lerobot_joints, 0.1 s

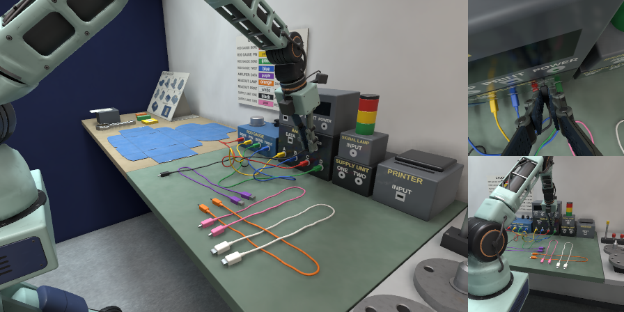R joints 22 47 29 76 -29 39 14, 735 -50 110, 41 1 -91, -1 -100 -1, 12. Torso joints 304. Base. Camera 131 -537 355, 54 77 -35, 81 -58 -3
{"j1.pos": 22.3, "j2.pos": 47.2, "j3.pos": 28.6, "j4.pos": 76.4, "j5.pos": -28.8, "j6.pos": 38.5, "j7.pos": 13.5, "grip.pos": 9, "t1.pos": 303.7, "forward.pos": 0.0, "left.pos": 0.0, "turn_left.pos": 0.0}

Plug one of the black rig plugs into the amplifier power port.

{"j1.pos": 21.7, "j2.pos": 48.3, "j3.pos": 28.5, "j4.pos": 74.5, "j5.pos": -29.0, "j6.pos": 38.6, "j7.pos": 13.3, "grip.pos": 0, "t1.pos": 303.7, "forward.pos": 0.2, "left.pos": 0.0, "turn_left.pos": 0.0}
